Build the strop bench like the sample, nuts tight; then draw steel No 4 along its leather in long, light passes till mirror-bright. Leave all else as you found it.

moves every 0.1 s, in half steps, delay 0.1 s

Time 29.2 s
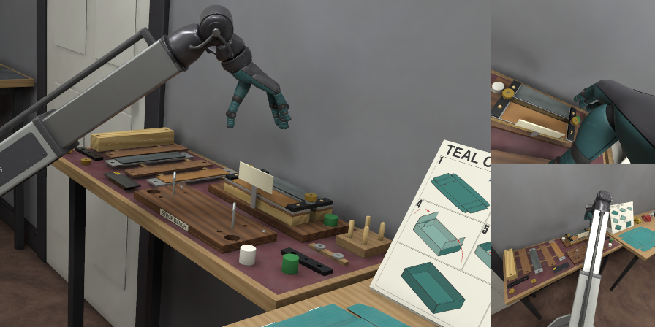C516 R506574593500600500593500536093t515490622i521603619m504605623r487605619l472601598e462539582

R502500500
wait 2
R500502500
Re498500500
hold
Re501500502
R502502500e500500500
Re500498500
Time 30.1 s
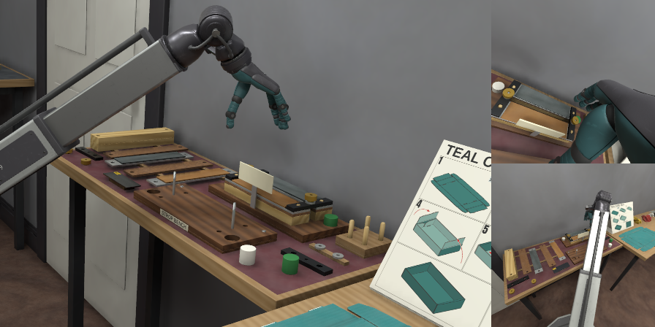C516 R506574593500600500593500536093t515490622i521603619m504605623r487605619l472601598e462539582

hold
Re500498500
hold
Re498496500
Re498498500
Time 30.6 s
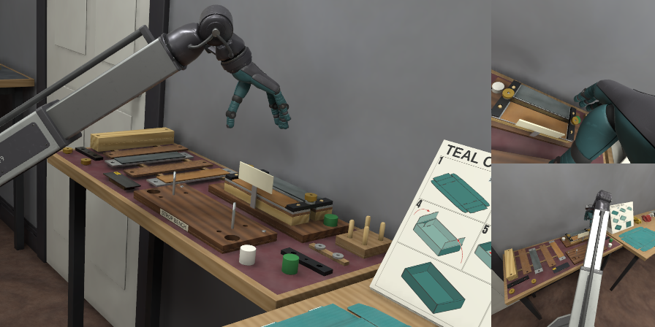C516 R506574593500600500593500536093t515490622i521603619m504605623r487605619l472601598e461538582

R502500500e500496502
Re498498500
Re500496502
Re498496501
Re498496500
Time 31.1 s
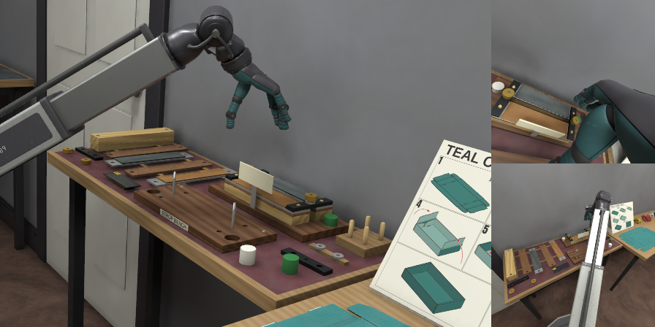C516 R506574593500600500593500536093t515490622i521603619m504605623r487605619l472601598e461537582

Re500498502
Re498496500
Re498496500
R502502500e500496502
Re498494501
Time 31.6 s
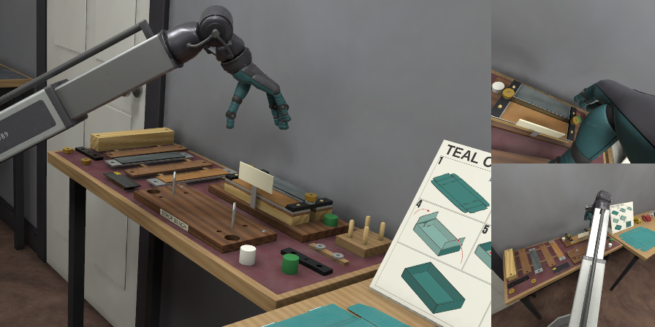C516 R506574593500600500593500536093t515490622i521603619m504605623r487605619l472601598e460537582

Re496494499
Re498496500
Re498494501
Re498494501
Re498494501
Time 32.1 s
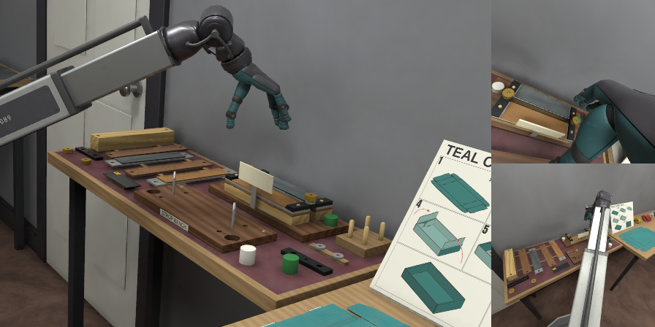C516 R506574593500600500593500536093t515490622i521603619m504605623r487605619l472601598e460535583

Re498494501
Re498494501
Re498494500
Re498494500
Re498494501
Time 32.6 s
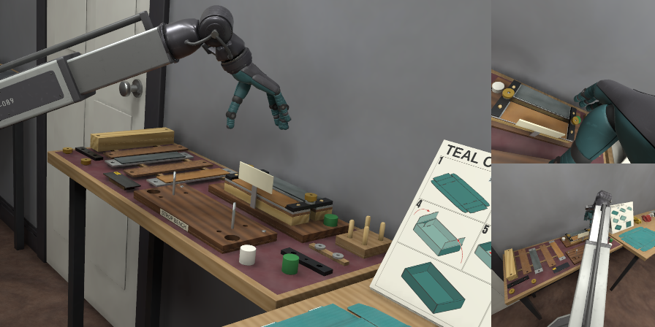C516 R506574593500600500593500536093t515490622i521603619m504605623r487605619l472601598e459534583

Re498494501
Re498494501
Re498494500
Re498494500
Re498492500
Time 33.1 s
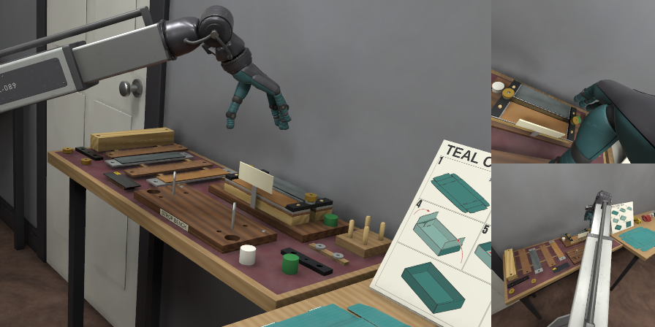C516 R506574593500600500593500536093t515490622i521603619m504605623r487605619l472601598e458532583

Re498494500
Re498494501
Re498494500
Re498494500
R502498500e498492500
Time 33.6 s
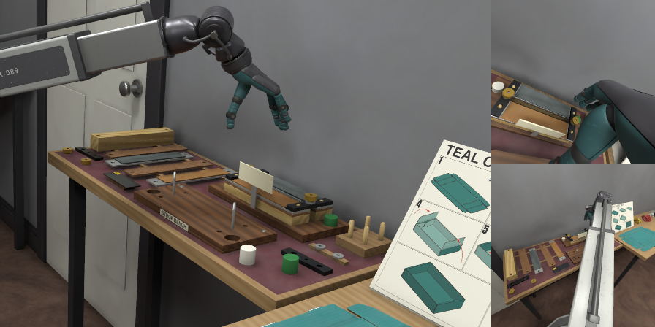C516 R506574593500600500593500536093t515490622i521603619m504605623r487605619l472601598e458531583

Re500494502
Re498492500
Re498492500
Re498494500
Re498494500
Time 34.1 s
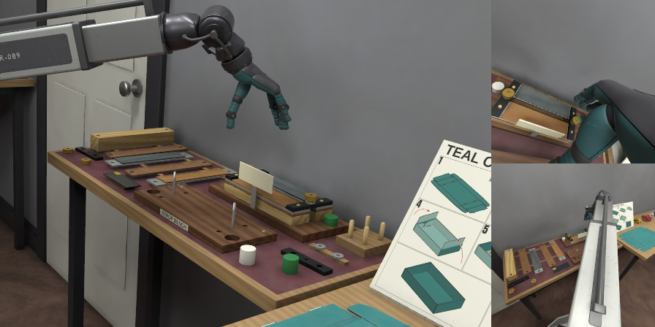C516 R506574593500600500593500536093t515490622i521603619m504605623r487605619l472601598e457529583

Re498494500
Re498494500
Re500496502
Re500496500
Re498494500
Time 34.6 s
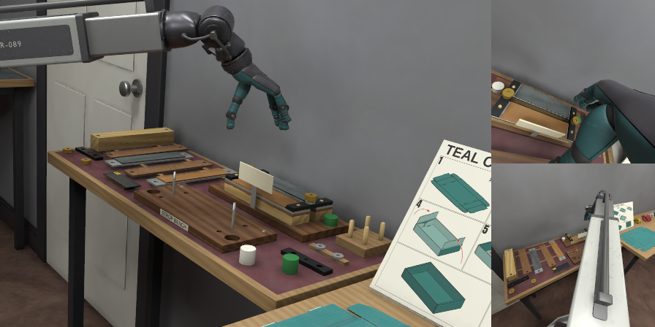C516 R506574593500600500593500536093t515490622i521603619m504605623r487605619l472601598e457528583

R502498500e500494500
hold
Re500496500
hold
hold
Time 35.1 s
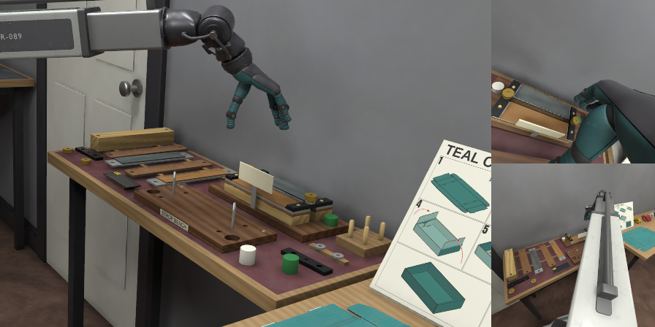C516 R506574593500600500593500536093t515490622i521603619m504605623r487605619l472601598e457527583

Re498498500
hold
hold
hold
hold
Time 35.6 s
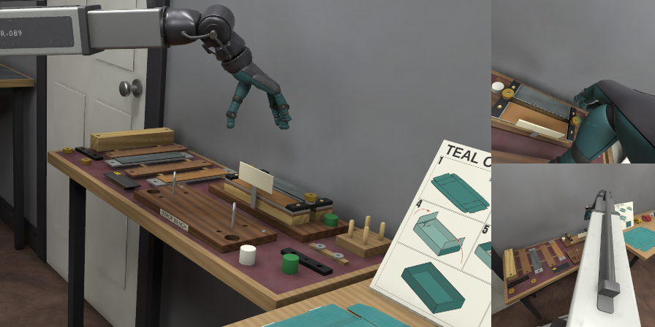C516 R506574593500600500593500536093t515490622i521603619m504605623r487605619l472601598e457527583

hold
Ri498500500m500490501r500496501
Ri496500500m500468497r500473503l501488505
Ri495500500m501444480r501445490l504462505
Rm502448469r503438468l508441489
Rm502467473r504455457l509446470
Ri499500500r502480471l507470472
